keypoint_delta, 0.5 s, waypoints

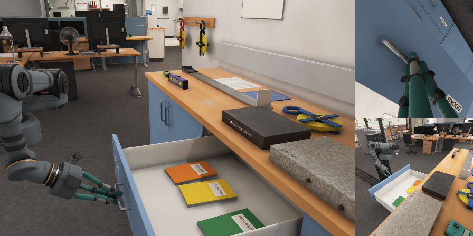R -198 565 793, 79 55 28, -52 84 -19, 17. Base. Camera 649, 0 35 94, 100 0 0

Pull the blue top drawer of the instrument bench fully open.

R497498498514478503484524492 B499500499
